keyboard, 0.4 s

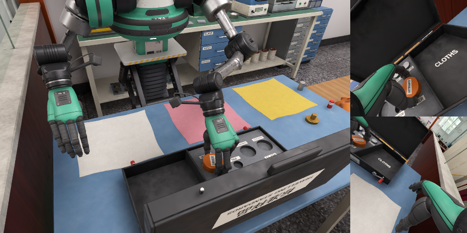R -251 418 453, 1 100 0, 41 0 -91, 96, tips 15 -12 123, 21 106 124, 4 106 125, -13 107 122, -28 104 102. L 113 493 432, 0 100 -1, -35 1 94, 52, tips 16 -12 124, 24 -79 125, 7 -79 125, -10 -43 56, -22 -42 51. Base. Camera 546, 0 61 79, 100 -1 0

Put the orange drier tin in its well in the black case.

L> r1 z6 thumb 0 11 0 index 1 -7 0 middle 0 -7 0
